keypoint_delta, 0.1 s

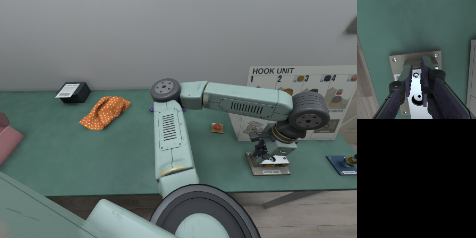R 300 481 223, 0 100 0, 9 0 100, 12. Base. Head 22 50. Camera 1326, 0 77 64, 100 0 0

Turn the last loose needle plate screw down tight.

R501499497516500492484500508 B500500500 E500500
